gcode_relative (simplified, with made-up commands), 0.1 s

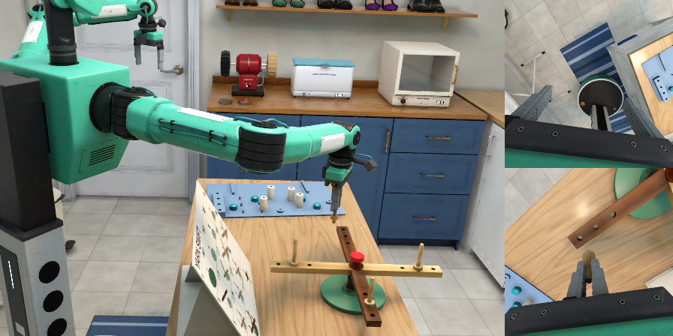R 438 -649 172, 0 1 -100, -98 -21 0, 9. L 568 251 431, 0 0 -100, 0 -100 0, 110. Base. Camera -814 -1265 818, 75 55 -37, 60 -80 4

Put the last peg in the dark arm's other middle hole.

T1 G91 G1 X-2.8 Y-15.6 Z-1.5 A0.0 B0.0 C0.0 S0.0
